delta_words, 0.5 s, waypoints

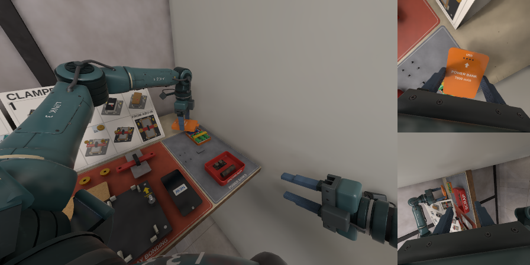R 239 322 202, -54 43 72, 27 90 -34, 50. L -66 329 540, -1 100 0, 20 0 98, 79. Base. Head 25 36. Camera 395, 0 58 81, 100 0 0

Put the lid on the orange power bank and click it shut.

R right 0 L right 33 down 9 near 40 cw 41 close 12 B500500500 E499500
